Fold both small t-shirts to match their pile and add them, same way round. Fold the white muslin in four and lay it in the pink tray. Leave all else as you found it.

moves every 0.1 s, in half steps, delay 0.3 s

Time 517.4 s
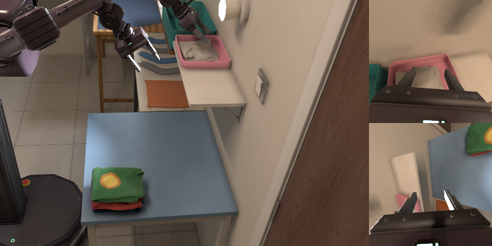C539 R485681550557582509419557487070e415617477 L541679610576564490487500401067e417629645

L514520498500500498494
L515522496
L515522496500500500494
L514522498
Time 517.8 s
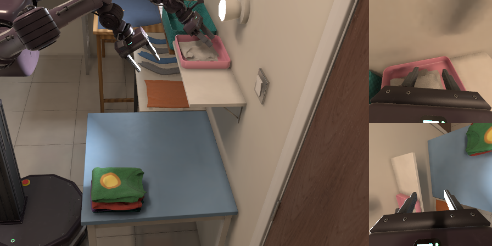C539 R485681550557582509419557487070e415617477 L546684609578561487483500401055e420634643

L512522498500500500495
L510524500
L506518499
L502512500
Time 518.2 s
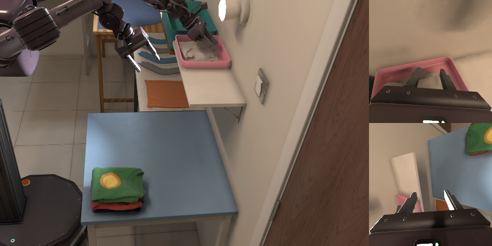C539 R485681550557582509419557487070e415617477 L550689608578562487483500401044e422640637

hold
hold
hold
hold
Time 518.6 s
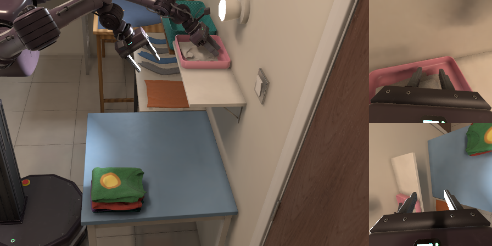C539 R485681550557582509419557487070e415617477 L552693607577562487484500401044e424643634

hold
hold
L493500503
L493500505
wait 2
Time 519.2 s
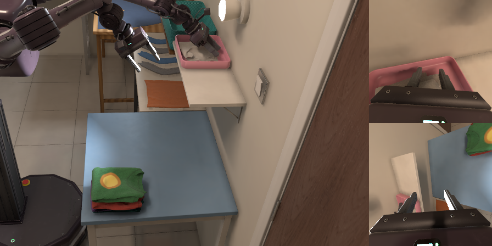C539 R485681550557582509419557487070e415617477 L552693607578562487484500401044e424643635

hold
L494500501
L494502501
L494506501
L495506503
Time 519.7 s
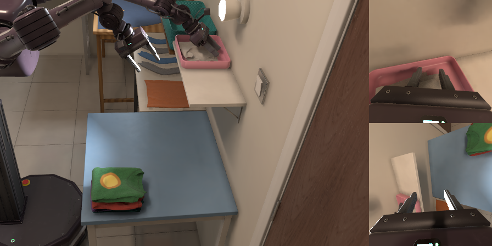C539 R485681550557582509419557487070e415617477 L552693608578562487484500401044e424643635

L495508503
L496508501
L496508501
L494508501
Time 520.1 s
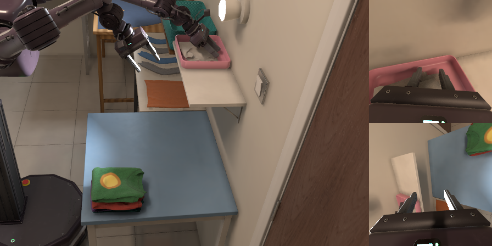C539 R485681550557582509419557487070e415617477 L553695608578562487484500401044e424644635

L494508501
L493506503
L495504503500500498497
L493504503
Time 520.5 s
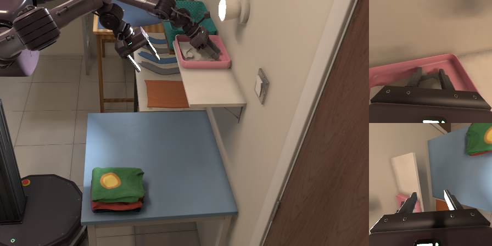C539 R485681550557582509419557487070e415617477 L553697608578562487484500401044e424645634

L493504503
hold
hold
hold
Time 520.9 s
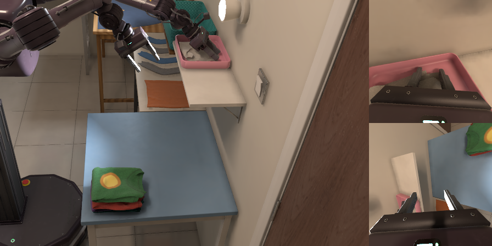C539 R484680550557582509419558487070e415617477 L553697608578561487484501401044e424646635

L494504501498500502500
hold
hold
L494504501500500502496
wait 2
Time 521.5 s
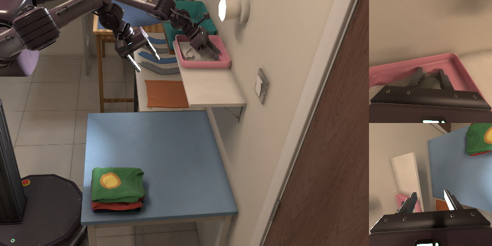C539 R484681550557582509419557487070e416617477 L553697608578561487484500401041e424646635

hold
hold
hold
L494504501500500500495
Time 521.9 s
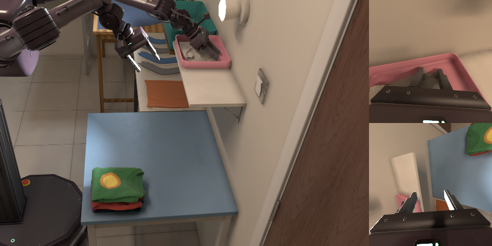C539 R484681550557582509419557487070e416617477 L553697608578561487484500401037e424646634

hold
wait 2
L494504501498500502496
hold
hold
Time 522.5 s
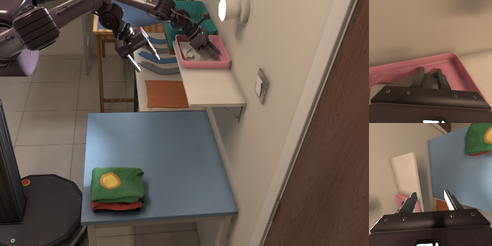C539 R484681550557582509419557487070e415617477 L553697608578561488484501401032e424646634

hold
L494504501500502502496
hold
L492504501500500500500
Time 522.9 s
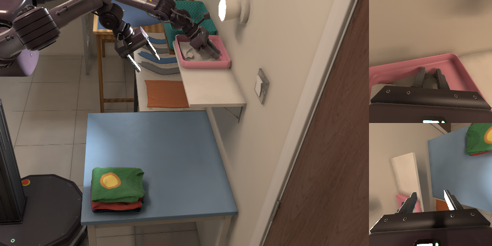C539 R484681550557582509419557487070e416617477 L553697608578561487484500401028e424646634

hold
L494504501500500502495
hold
hold
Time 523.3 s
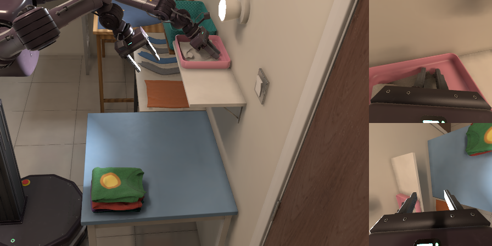C539 R484681550557582509419557487070e416617477 L553697608578561487483500401024e424646635

hold
L494504501498500500496
hold
hold
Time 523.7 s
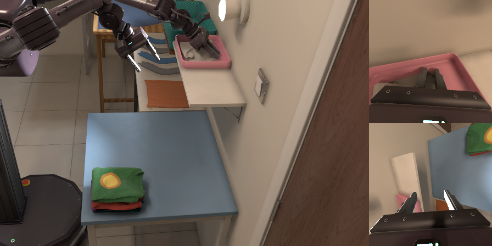C539 R484681550557582509419557487070e415617477 L553697608578561487484500401019e424646634

hold
hold
hold
L494494501
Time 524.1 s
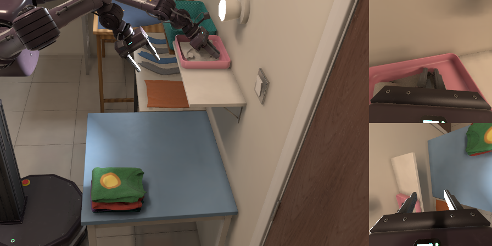C539 R484681550557582509419557487070e415617477 L553697608578561487484500401015e424646635

L492484501
L494468501
L491458503500500500506
L488458502
L483464505500500500513
L472470508
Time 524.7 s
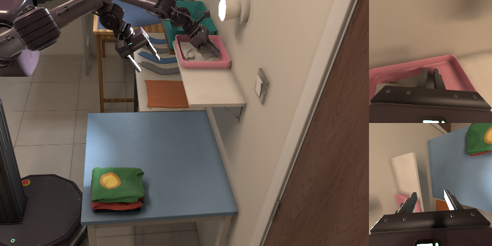C539 R485681550557582509419557487070e415617477 L553693608578561487483500401015e424643635

L462472510500500500509
L454474511
L452474511500500500511
L452474509500498502500
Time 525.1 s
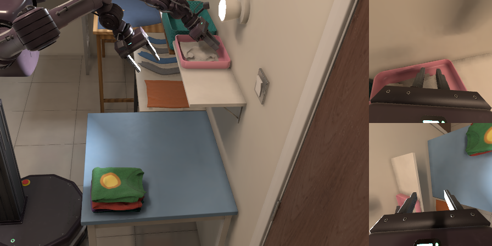C539 R485681550557582509419557487070e415617477 L549686608578561487483500401034e421636641

L456474507501496506516
L458476508501492508500
L461476506500490510517
L461474506500488512500
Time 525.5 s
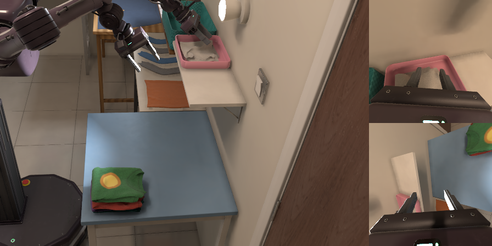C539 R484681550557582509419557487070e415617477 L540680610578562488485500401053e416628650

L461474504502488514516
L461476506502488512500
L461478506500488512508
L469482505500492510500
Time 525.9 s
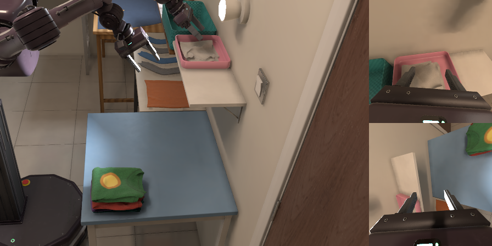C539 R485681550557582509419557487070e415617477 L532675611573568494492499400085e413622650

L477486502501494506500
hold
L494498501
hold
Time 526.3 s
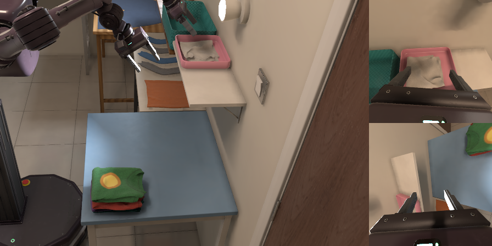C539 R484681550557582509419557487070e415617477 L525670612568573500500500400100e411619648

hold
hold
hold
L498498502
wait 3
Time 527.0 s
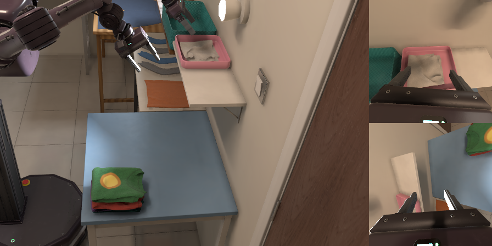C539 R484681550557582509419557487070e415617477 L524670612567574501501500400100e411619648

L483496503498498500500
L466494509496494499500
L447494516494492499500
L432494520494490501500
L427494525494488501500e467486543
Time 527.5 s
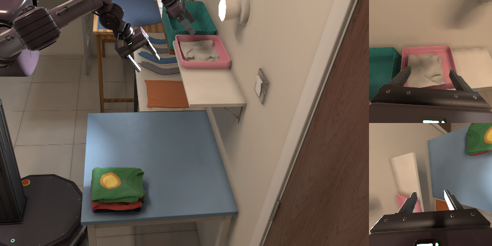C539 R485681550557582509419557487070e415617477 L522670612567574501502499400100e409618651

L427498527492488501500e465488545
L431500529492488501500
L434498530492486501500
L436500534490482500500
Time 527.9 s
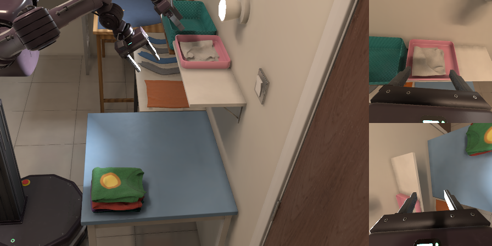C539 R484681550557582509419557487070e415617477 L508669617567574503510494401100e401614662

L436504536486478502500
L437506541486478502500
L439508543486478502500
L440512545486476502500
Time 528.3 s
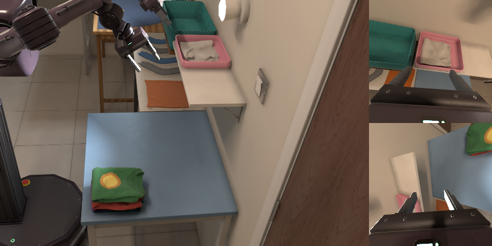C539 R485681550557582509419557487070e416617477 L494669624567574505522487403100e393615673

L444512544488478502500
L456508536489484502500e472510526
L470506526492488501500e479506517
L484504512
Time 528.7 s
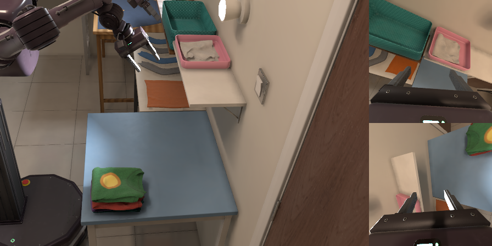C539 R484681550557582509419557487070e416617477 L481671633565575508539476411100e385619682

L494500501500498502500
L498498498
hold
hold
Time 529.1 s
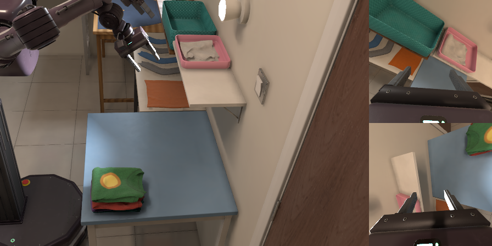C539 R484680550557582509419557487070e416617477 L476673638564576509545472415100e381619685

hold
hold
hold
hold
L498500500
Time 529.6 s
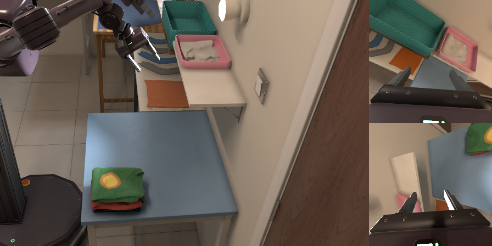C539 R484681550557582509419557487070e416617477 L476673638564577509545473415100e381619685

hold
hold
hold
hold
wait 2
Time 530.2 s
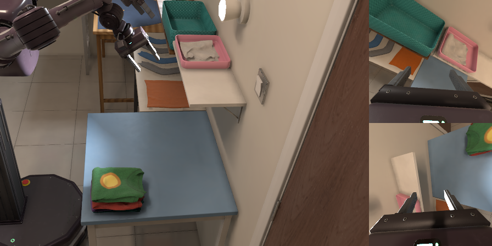C539 R484681550557582509419557487070e416617477 L476673638564577509545473415100e381619685

hold
hold
hold
hold
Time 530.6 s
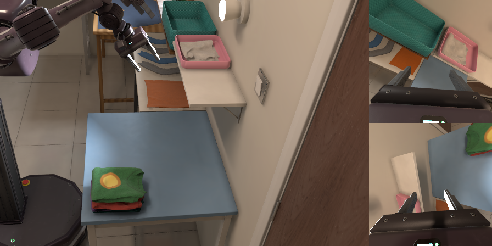C539 R484681550557582509419557487070e416617477 L476673638564577509545473415100e381619685

done
